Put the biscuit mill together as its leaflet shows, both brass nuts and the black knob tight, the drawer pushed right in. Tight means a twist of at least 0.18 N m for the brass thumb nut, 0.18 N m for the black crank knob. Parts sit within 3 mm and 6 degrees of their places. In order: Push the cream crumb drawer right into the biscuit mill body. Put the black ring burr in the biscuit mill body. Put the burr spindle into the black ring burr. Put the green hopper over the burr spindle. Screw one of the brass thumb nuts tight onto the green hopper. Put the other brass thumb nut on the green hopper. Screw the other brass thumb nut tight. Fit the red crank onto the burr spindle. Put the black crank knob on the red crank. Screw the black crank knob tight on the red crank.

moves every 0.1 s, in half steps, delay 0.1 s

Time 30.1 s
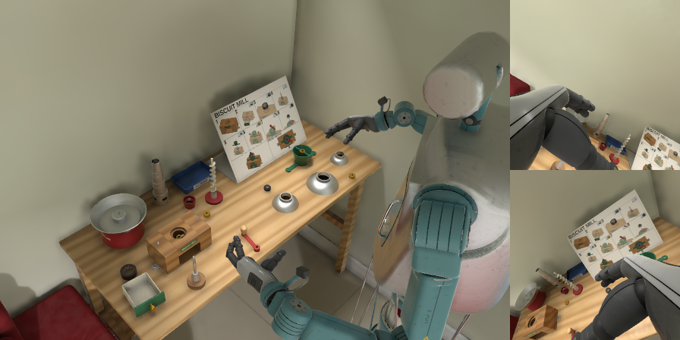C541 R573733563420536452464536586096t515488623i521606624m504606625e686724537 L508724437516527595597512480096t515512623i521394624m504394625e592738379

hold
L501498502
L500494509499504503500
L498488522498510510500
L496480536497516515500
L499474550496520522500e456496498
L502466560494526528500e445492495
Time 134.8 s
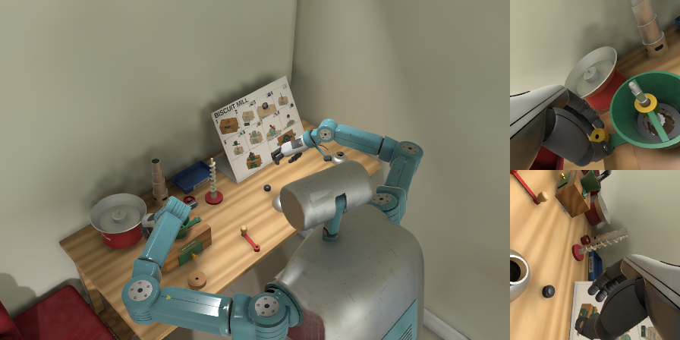C541 R533786595478590537404487475036t515521624i521572625m504573625e631748555 L429791501502600502589499454019t515471624i521437625m504437625e439748415

hold
hold
L500502500t500488497i500507499m501506498
L502504499500504500500t500484495i499509497m501507497
L502506499499520503500m501508497
L500504500497538504500t501483495i499509497
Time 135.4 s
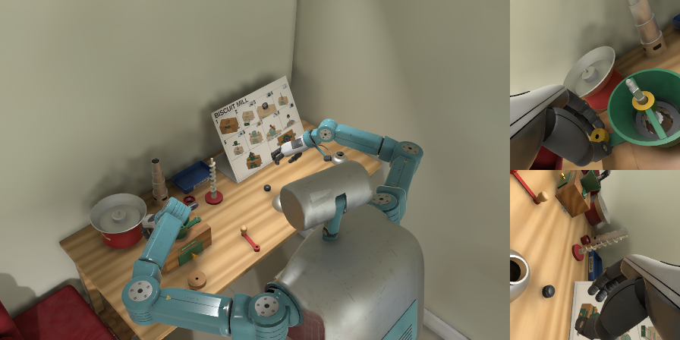C541 R533786595478590537404487475036t515521624i521572625m504573625e631748555 L429792501502600502588500452018t515471624i521438625m504437625e439748415

L500502500496542502500
L501500502498536501500t501487497i500507498m500506498e498494483
L504498512498522501500t500496499i500502499m500502499
L502498517t499500500i500499500m500499500
L487500509t499500500
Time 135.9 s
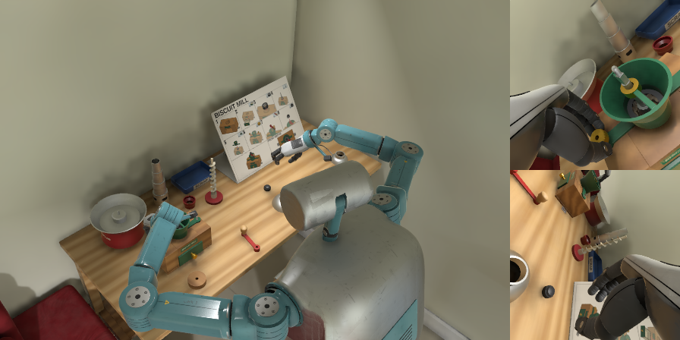C541 R533785594478590537404487475036t515521624i521572625m504573625e631748555 L429792501500600499571500429020t514473625i521439624m504437625e439748411

L471500493
L473500471
L488502461t498492498
L517502477t499492498
L538500500t500498499m500499500
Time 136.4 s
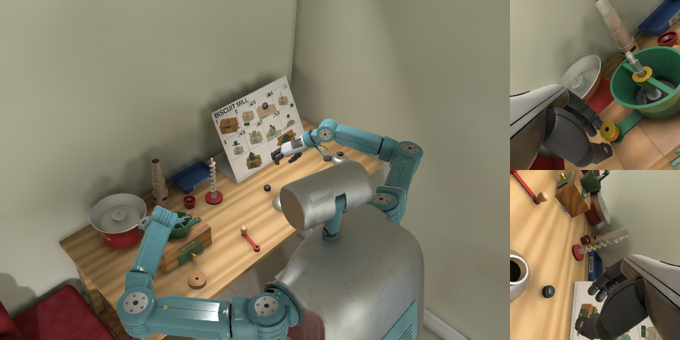C541 R533786594478590537404487475036t515521624i521572625m504573625e631748555 L427792497500600500571500429021t514471624i521434625m504437625e438748406

L544500529
L539502545i501508498
L517502541i500511498
L487502527i500504499m501506498e503494523
L462500497i500500501
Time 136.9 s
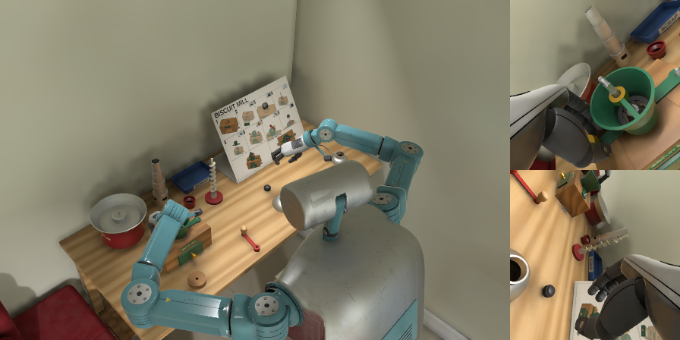C541 R534786595478590537404487475036t515521624i521572625m504573625e631748555 L432792504500600499570500429020t514471624i521438625m504435625e439749413

L456500473i500497501
L469500458t498499500
L484502452t493496500m500500501
L511502474t493492499
L539500502t498497500
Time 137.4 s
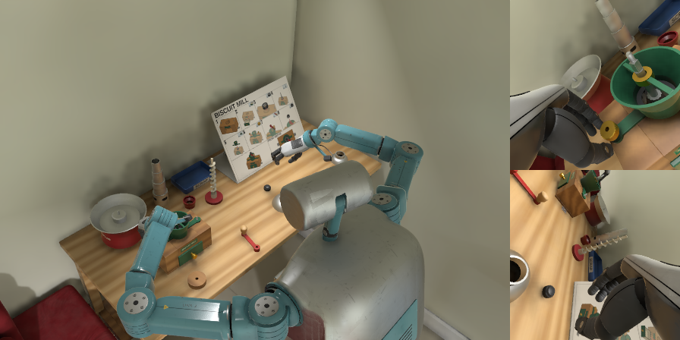C541 R533786594478590537404487475036t515521624i521572625m504573625e631748555 L426793497500600500571500429022t515472625i521436625m504436625e438748407

L544500529t500499500
L539502545t501501500i501507499
L515502542i501509498
L487500527i500503499m500506497
L462500497e498494492
